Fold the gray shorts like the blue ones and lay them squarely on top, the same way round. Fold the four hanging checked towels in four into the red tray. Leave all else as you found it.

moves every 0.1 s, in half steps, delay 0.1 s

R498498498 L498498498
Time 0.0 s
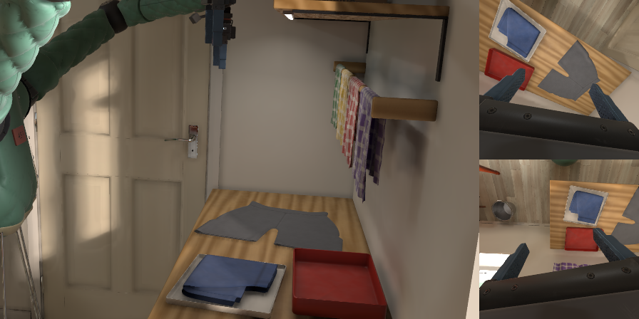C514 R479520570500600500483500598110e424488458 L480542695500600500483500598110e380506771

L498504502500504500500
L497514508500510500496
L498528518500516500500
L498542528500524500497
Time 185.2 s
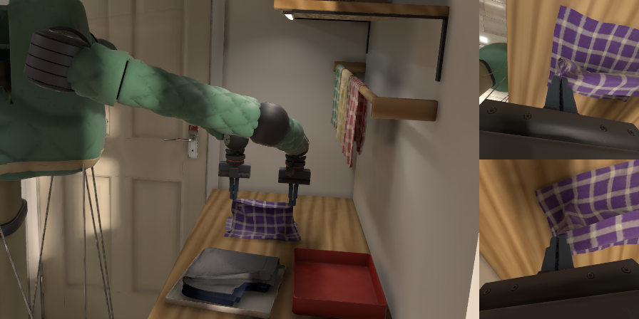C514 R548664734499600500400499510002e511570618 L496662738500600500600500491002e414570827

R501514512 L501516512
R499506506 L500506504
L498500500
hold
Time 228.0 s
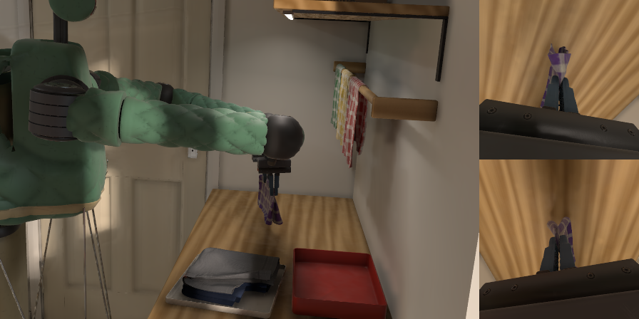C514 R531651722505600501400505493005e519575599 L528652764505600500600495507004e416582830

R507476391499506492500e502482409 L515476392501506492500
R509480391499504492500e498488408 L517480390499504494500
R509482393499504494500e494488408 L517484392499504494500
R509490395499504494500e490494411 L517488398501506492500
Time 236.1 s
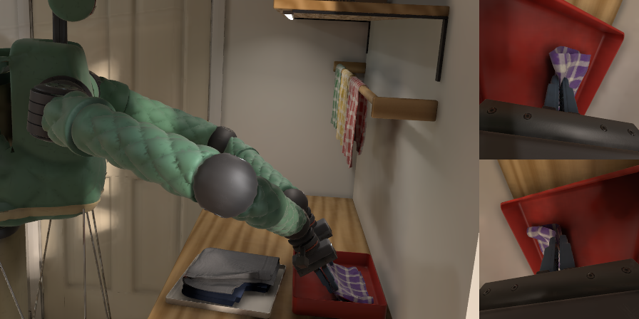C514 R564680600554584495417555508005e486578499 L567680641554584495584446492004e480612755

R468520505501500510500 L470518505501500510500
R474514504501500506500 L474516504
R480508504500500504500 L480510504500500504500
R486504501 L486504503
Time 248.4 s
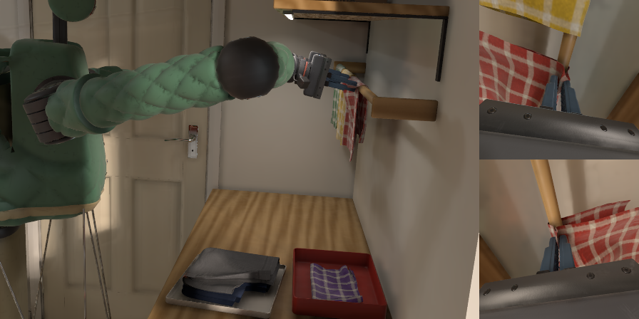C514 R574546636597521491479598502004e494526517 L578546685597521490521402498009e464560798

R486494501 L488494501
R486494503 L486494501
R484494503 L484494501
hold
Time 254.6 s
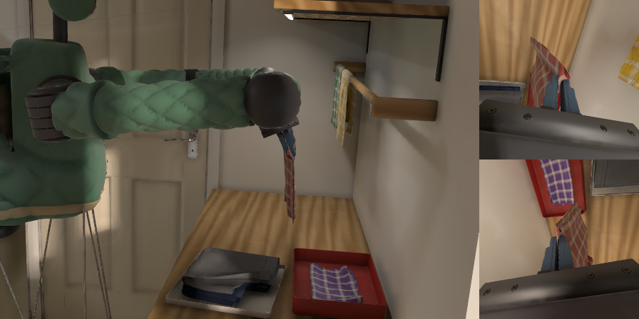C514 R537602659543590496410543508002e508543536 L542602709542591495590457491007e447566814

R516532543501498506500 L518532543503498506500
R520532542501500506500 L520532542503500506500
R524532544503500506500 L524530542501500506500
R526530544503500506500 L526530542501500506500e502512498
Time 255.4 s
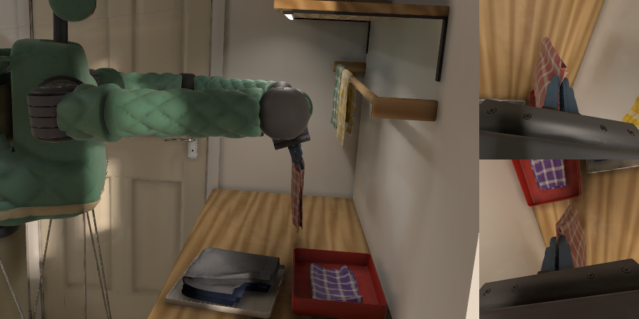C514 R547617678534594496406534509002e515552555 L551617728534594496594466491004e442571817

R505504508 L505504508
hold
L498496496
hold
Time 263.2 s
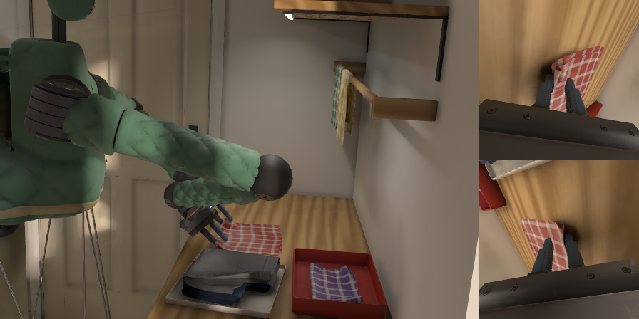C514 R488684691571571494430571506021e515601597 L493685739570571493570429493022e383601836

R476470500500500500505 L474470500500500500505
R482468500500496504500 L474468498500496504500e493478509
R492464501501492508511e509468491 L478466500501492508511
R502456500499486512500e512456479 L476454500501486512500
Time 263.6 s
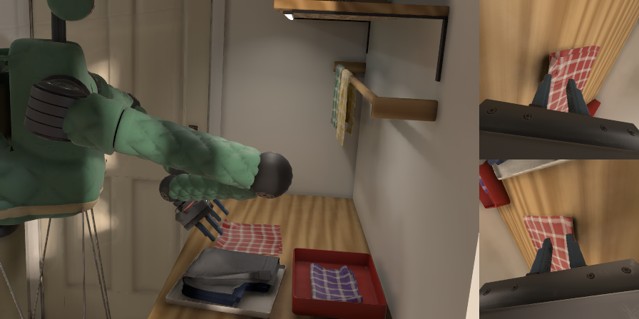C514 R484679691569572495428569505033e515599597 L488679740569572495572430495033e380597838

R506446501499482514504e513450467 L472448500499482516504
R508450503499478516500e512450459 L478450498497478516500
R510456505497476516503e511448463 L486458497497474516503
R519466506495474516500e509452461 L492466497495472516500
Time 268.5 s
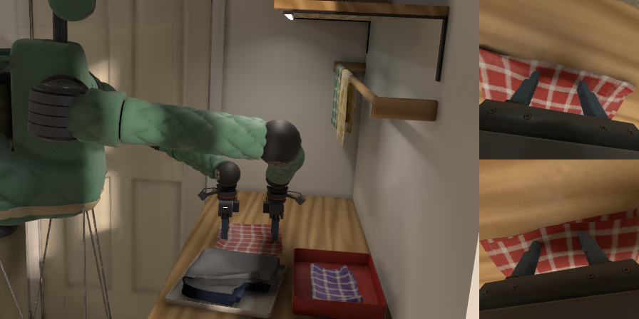C514 R533688716500600500497500400065e518579602 L490688716500600500504500600066e416622818

R498504498e497514512 L498506498
Re497516510
R498506498
hold
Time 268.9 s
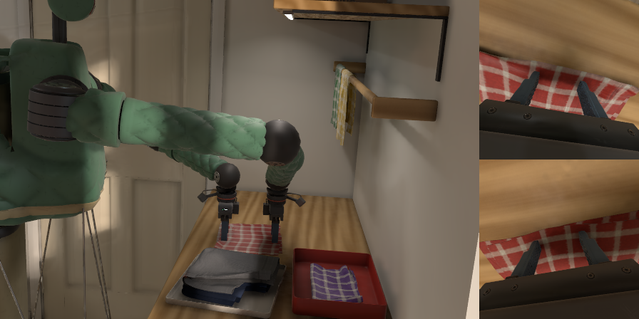C514 R533689716500600500497500400065e518579602 L490689716500600500504500600066e416622817

hold
R498504496500500500492 L500504496500500500492
R497504494500500500490 L499504494500500500490
R497504494500500502490 L497504494500500500490
R497504492500500502490 L497504492
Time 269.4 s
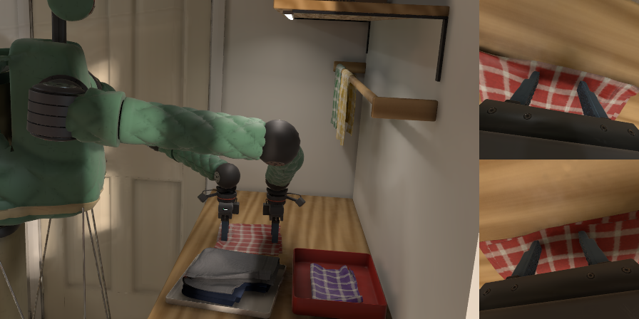C514 R533689716501600500497500400056e518579602 L490689716500600500504500600066e416623817

R497504492500500500490 L497504492
R497504490500500500490 L497504492
R497504492500502500490 L497504492500500500490
R497504492500502502490 L497504492500500500490
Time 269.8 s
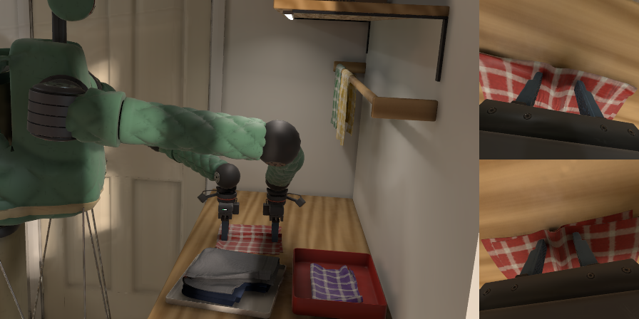C514 R533689715500600500497500400045e518579601 L490689716500600500504500600056e416623817

R497504492500500502490 L497504492500500500490
R497504492500500500490 L497504494500500500490
R497504492500500500493 L497504494500500500490
R497504492500500500490 L497504494500500500490
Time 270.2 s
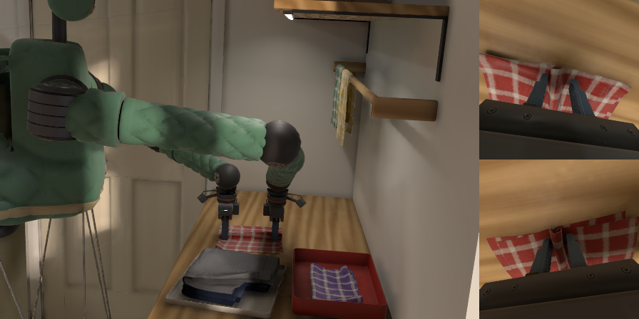C514 R533689714500600500496500400025e519579601 L490689714500600500504500600036e417623816

R497504492500500500492 L497504492500500500490
R497504492500500500492 L497504494500500500490
R497504490500500502493 L497504494500500500490
R497504490500500502494 L497504494500500500492
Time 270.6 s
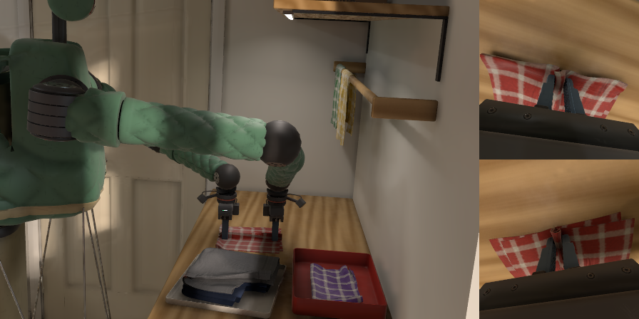C514 R533689714501600500496500400012e519579600 L490689714501600500504500600017e417624816

R497504492500500500494 L497504494500500500492
R497504494498500500494 L496504496500498500494
R498504496 L496504496500498500494
hold
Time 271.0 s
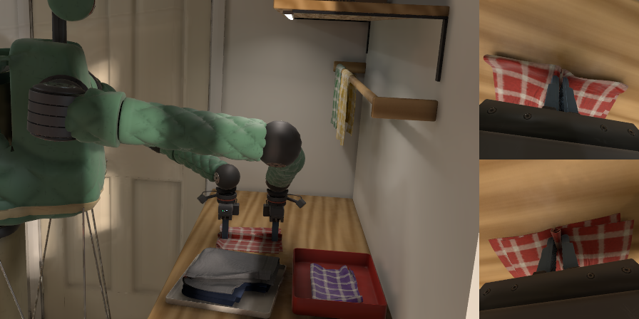C514 R533689713500600500496500400011e519579599 L490689713501600500504500600004e418624816

hold
R498500496 L496500498
R498494496 L496494498
R498486496 L496486498
R498476496500498500500e501490506 L496476496500498502500
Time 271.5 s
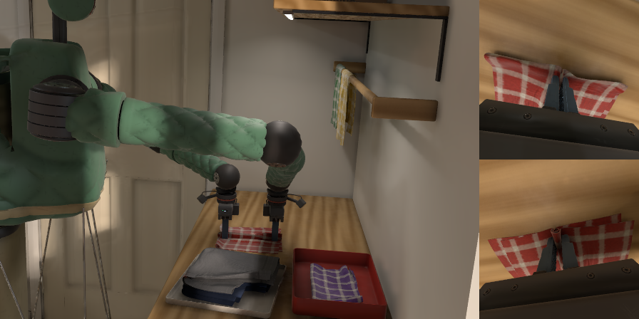C514 R533689713500600500496500400011e519579599 L490689713501600500504500600004e418624816

R498468498 L496468496e512486501
R500462498 L496464498500498500500
R500460498500498500500 L498460498
R500460498 L498462498500498500500
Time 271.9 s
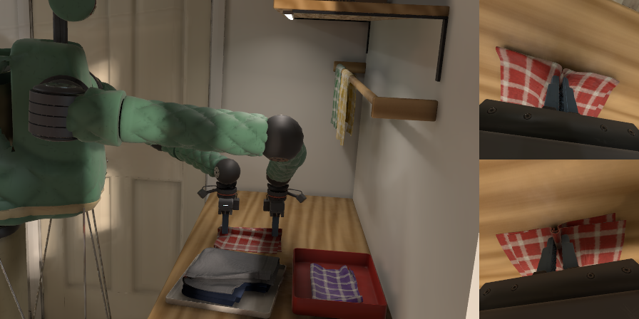C514 R533683713500600500497500400011e519574598 L490683713500600500503500600004e419621817

R500458498 L500458498
R502452498502500500500 L500454498
R502448496 L498448498502502500500
R501444494502502500500e502478496 L498444498502504500500
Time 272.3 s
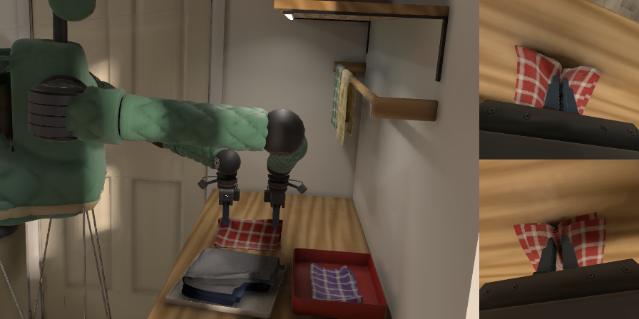C514 R533675713499600500498500400011e520570596 L490675713501600500502500600004e420619818

R502440496e500472498 L500442498e518478500
R502440496502504498500 L502444500502502502500
R504442496502506498500 L502446502502506502500
R503456492502510500500 L502458500504510500500
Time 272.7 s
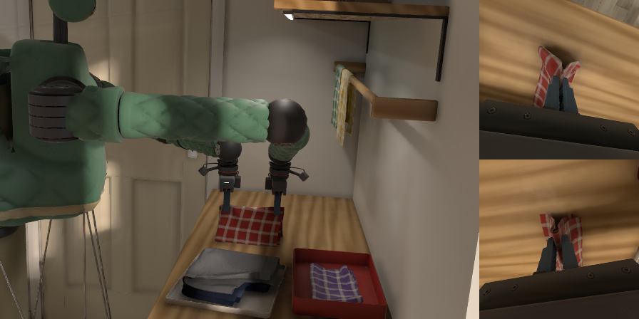C514 R533663712500600502496502400011e520563593 L491663714501600501504499600004e422614818

R511458489504520500500 L510458503506520497500
R517460483506530497500 L520460504506530497500
R522462474508534495500e500484472 L531462505508534497500
R525464466508534495500 L537464507508534497500
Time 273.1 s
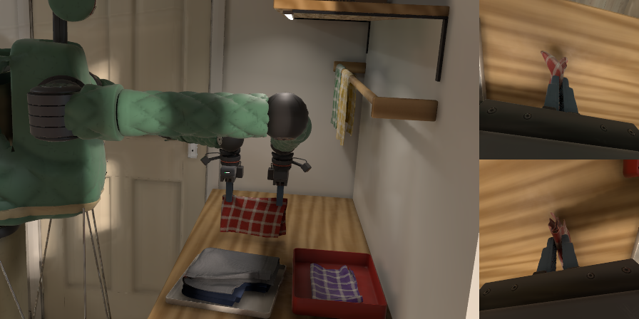C514 R536655710501600504483504402011e520559588 L493655715502600504518496598004e426609818

R529464459508534497500 L545466508508534497500
R530468455508534497500 L549468510508534497500
R530470451508534497500 L553472507508534497500
R528474449506534497500e497494460 L555474507508534495500
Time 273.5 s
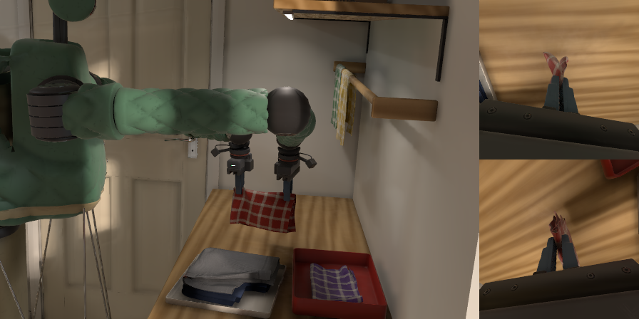C514 R542648703506599509459511410011e519555578 L502648717506599508542490590004e432604817

R526480448506534497500e494490456 L553478505508534495500
R519484446508534495500 L551482504508532495500
R513490443506532495500 L546490496508532495500
R511488443505530494500 L543490488505530494500
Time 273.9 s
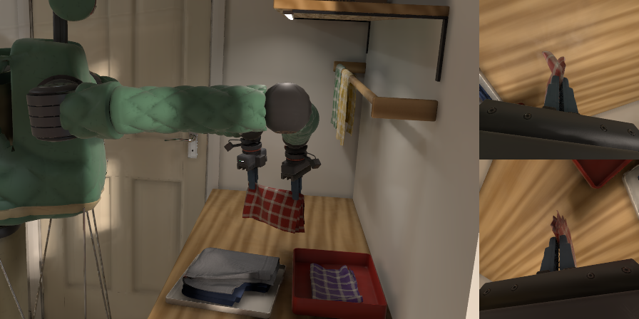C514 R547645692510599512438516423004e518552567 L514645718510599512562484577004e437600815

R507494439505528494500 L540494478505528492500
R504496431505526492500e488498449 L539494468505526492500e534496477
R503496423503524492500 L536494455505526492500e542496470
R501494418503526490500 L535494445503526492500
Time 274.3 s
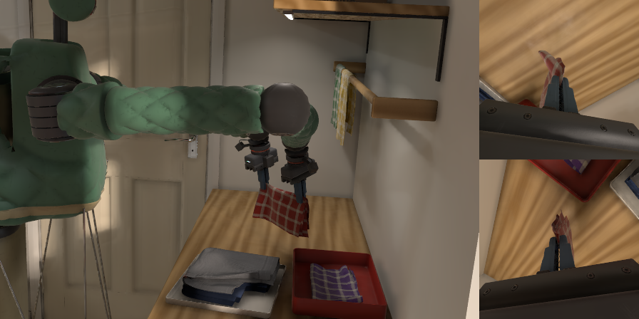C514 R549643679518598513424522438004e515550554 L523643714518598513576478562004e443599811

R499494416503526492500 L533494439503524490500
R499496414503526492500 L532496433503524490500
R498496412503526492500e474504432 L532496427505526490500
R498496408503526492500e472506434 L533496423505526492500
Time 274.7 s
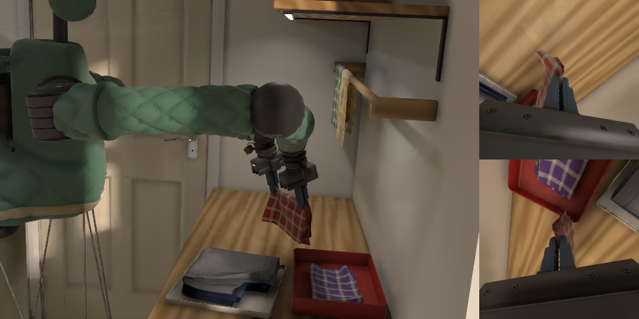C514 R550643662526596512416529454004e510549539 L531643702527596511584472546004e451599804

R498496412503524492500e470504434 L531496421503524492500
R498496412503526490500 L531496419503524490500
R499496418503526490500 L531496423505526490500
R501494422503526492500 L535494423505526490500e547496444
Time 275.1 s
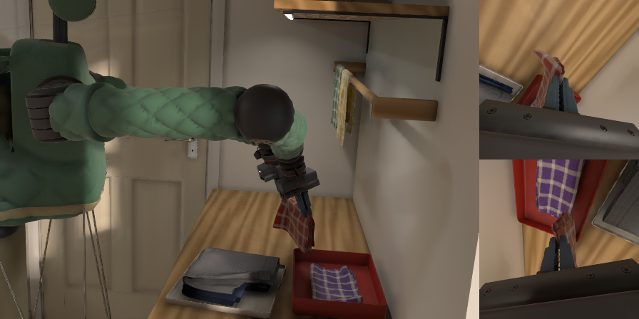C514 R550643644534593509411536471004e502549523 L538643686534594508589465529004e462599793

R502496430503526492500 L534496431503524492500e542494448
R502496434501526490500 L536496435503526492500
R505496441501522490500 L537496443503522490500
R510496449501516490500 L538496449501518488500
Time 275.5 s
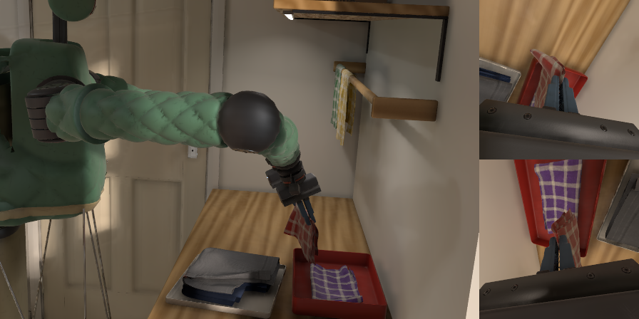C514 R550642628542591504410542490004e495551511 L546642670541591504590459510004e470597783

R516500450501512488500e482510473 L540500454499514486500
R520504454499510486500e486512479 L541502458499510486500
R526506456499510486500e488512481 L543508458499508486500
R531508459499508486500 L543508460499506486500
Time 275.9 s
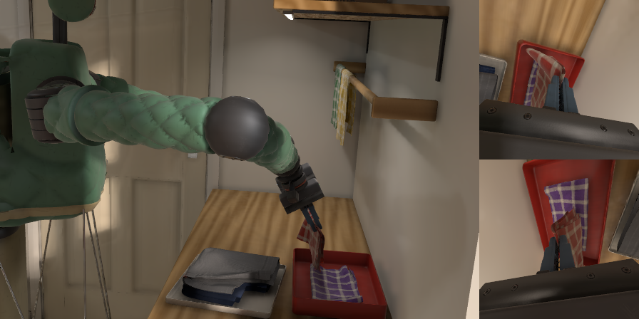C514 R554643616550587500413550499004e490553503 L555643660549587500587451501004e475598775

R535512461499508486500 L545512460499508484500
R537514463499508486500 L545514462501508484500
R537512469501508486500 L541512466501508486500
R536512473501506486500 L538510473499506488500
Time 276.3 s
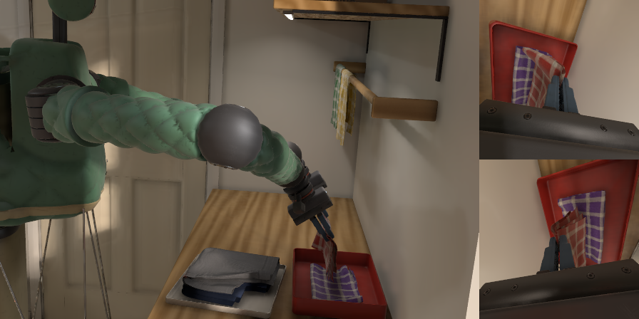C514 R562646608558582496418558504004e487556500 L565646651558581497581442496004e479600767

R528508479499504490500 L530508479499506490500
R517504488499504492500 L519506486499504492500
R508498495 L507502493
L500498498
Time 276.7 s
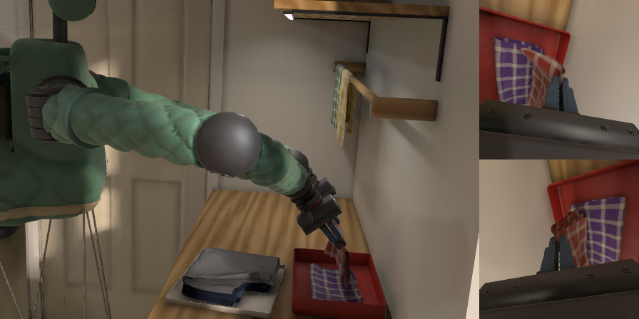C514 R568648603564577494423564507004e486559499 L572649646563577494577436493004e481602763

hold
hold
hold
hold
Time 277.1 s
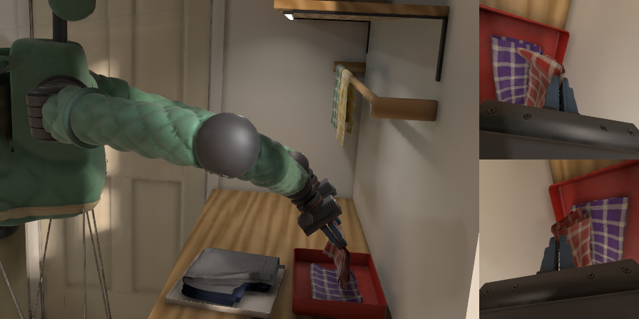C514 R569648603564577494424564507004e486559498 L573649645564577494576436493004e481602762

R498498502 L496498504
R496498504
R496496504 L496496504
hold
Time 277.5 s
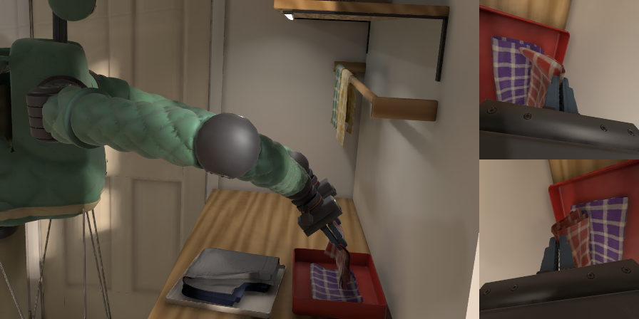C514 R569649603564577494424564507004e486559499 L573649646564577494576436493004e481602762

hold
hold
hold
hold
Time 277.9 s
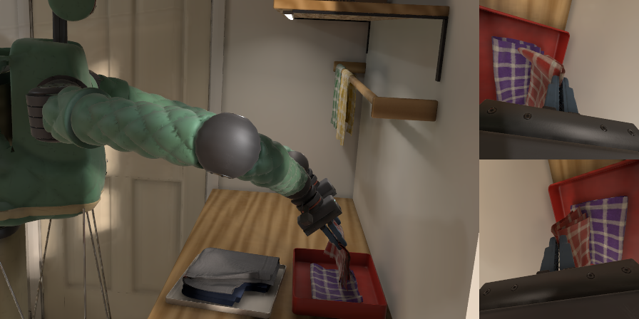C514 R569649603564577494424564507004e486559499 L573649646564577494576436493004e481602763

hold
hold
hold
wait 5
R506498501500500498500e514496517 L506498501500500498500
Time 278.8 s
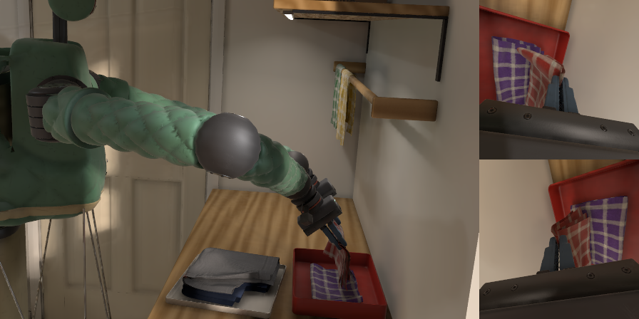C514 R569649603564577494424564507004e486559499 L573649646564577494576436493004e481602763

R516498503500500496500e516498519 L516498503499500494500
R528498502499500492500 L528500504499500492500e507502485
R536502503499500490500 L536502503499500490500e506504481
R540506503499500488500 L540504501499500488500e506508479
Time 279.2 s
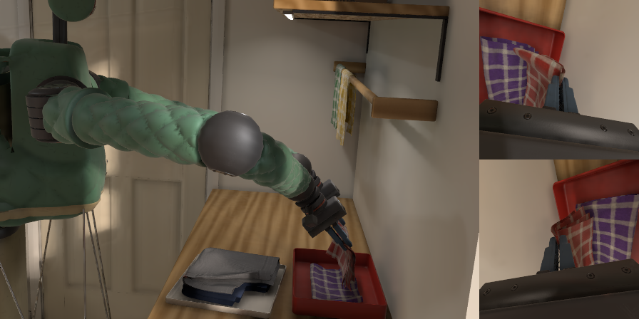C514 R573649603567574494426567507004e488558500 L577649646567574494574433493004e481603762

R540506501499500486500 L538508501499500486500
R536510499497500488500 L538510501499500488500
R534510497497500488500 L534510499499500488500
R526514500499500490500 L526512498499500490500
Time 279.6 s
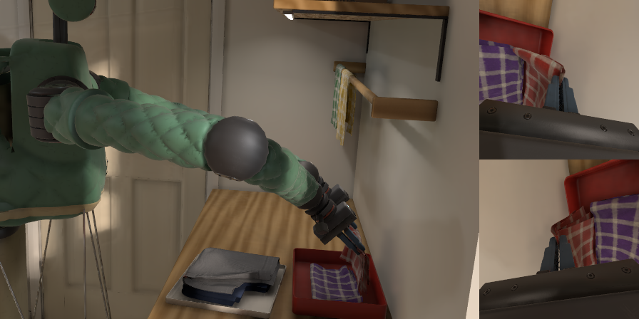C514 R582652603573568493432573506004e490561503 L586652646573568493568427494004e482604759

R516518501499500490500 L518516498499500490500
R506520501 L508518499
R500520500 L498522502
R496520500 L494522503
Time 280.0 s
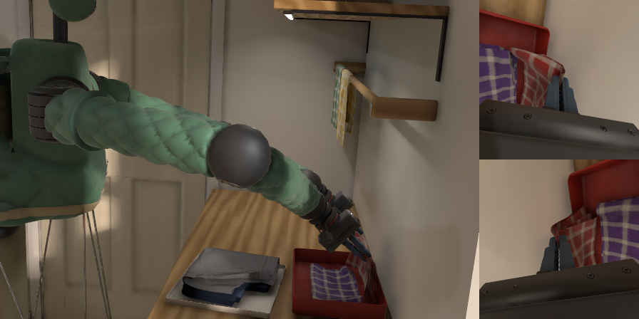C514 R586656603576564493436577506004e492565505 L590656645576564493564424494004e481607757

R492520501500500502500 L492520503
R482516504500500504500 L484516503500500504500
R472510504501500508500e507504509 L474512504501500508500
R464508503501500510500e505498506 L464508505501500510500
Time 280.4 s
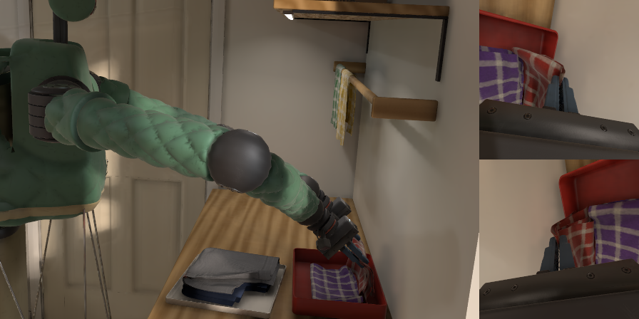C514 R584661603575566493434575506004e492567505 L588661646575566493566425494004e480610757

R462508503501500510500e505498506 L460508505501500510500
R462512505501500510500 L460512503501500512500
R464514505501500512500 L464516505501500512500
R468522503501500512500 L468524505501500512500
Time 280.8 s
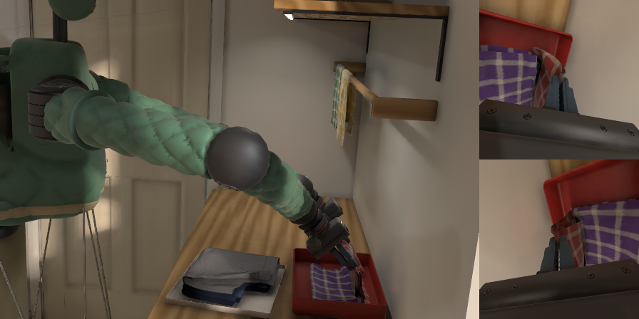C514 R576664604570572494429570506004e491566504 L580664646569572493571430493004e479610759

R468524505501500512500 L468524505501500512500
R468526505501500512500 L468526505501500512500
R468524505501500512500 L468526505501500512500e502506496
R468524505501500512500e509506511 L468526505501500512500
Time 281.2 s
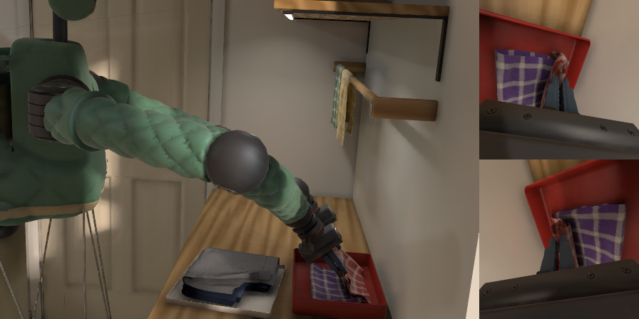C514 R570669604563578494423563507004e491568504 L574670647563577494577437493004e478612760

R470524505501500512500 L472522502501500512500
R472524504501500512500 L472524502501500512500
R470528503501500512500 L472526502501500512500
R472524502501500512500 L472524504501500512500
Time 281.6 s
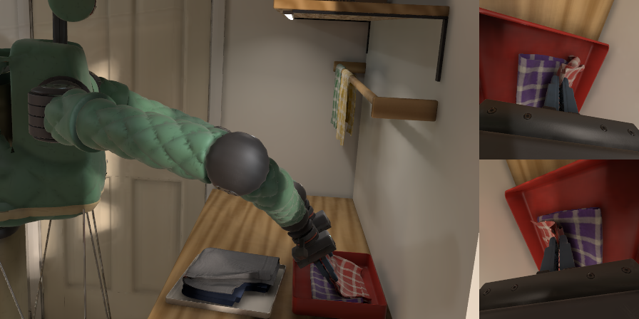C514 R564675605556583495418556508004e491569505 L568676647556583495582444492004e478613761

R474520502501500512500 L474520504501500512500
R476514504501500510500 L476516502501500510500
R478512504 L478512502501500506500
R480508502500500504500 L480508504500500504500
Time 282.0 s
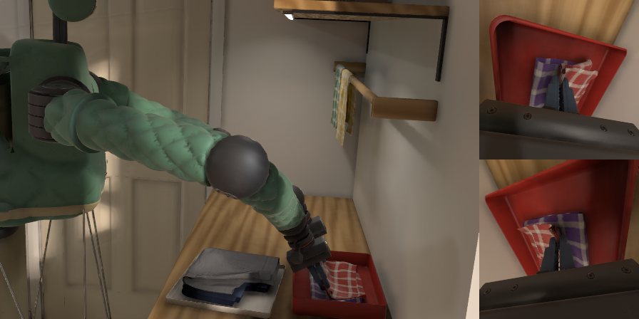C514 R559680605550587496414550508004e491570505 L563680648550587495586450492004e477615761

R484506501 L482506504
R488502501 L486502501
R490500501 L490500501
hold
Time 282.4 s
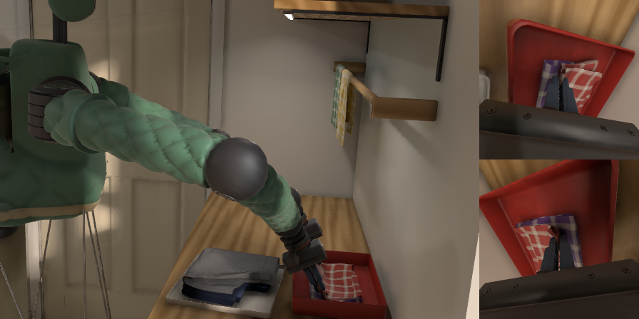C514 R557682605549587496413549508004e491571504 L561682648549587495587451492004e476616762

hold
hold
R498496502498500500513 L498496502500500500514
R498494502498500500516 L498494502500500500517
R498488502 L498488502
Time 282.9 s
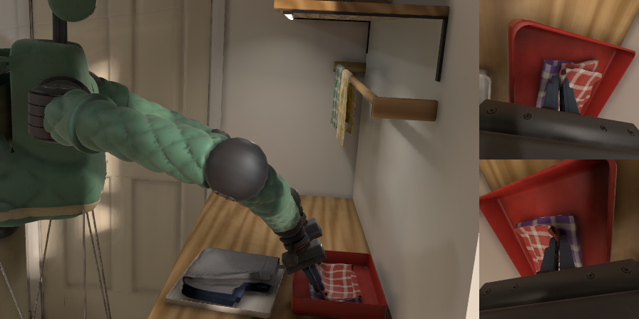C514 R557681605548587495413549508004e491571504 L560682648549587496587451492016e476616762

R494484501500500500511 L494484503
R488476501e502490502 L488476501
R482470504e502488502 L482470502
R478460504e500486500 L478460502
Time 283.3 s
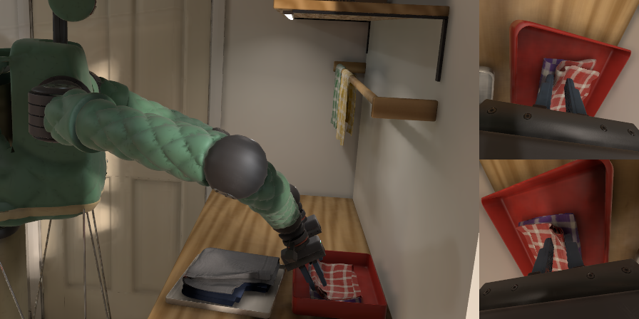C514 R555678605548587496413549508021e491570504 L559678648549587495587451492021e476615763

R476458504e498488496 L476460506500500500503
R480462504500500500503e498488496 L482462506
R486472503500500500505e500492502 L486470505500500500503e504494498
R488468505 L488466505e504488504
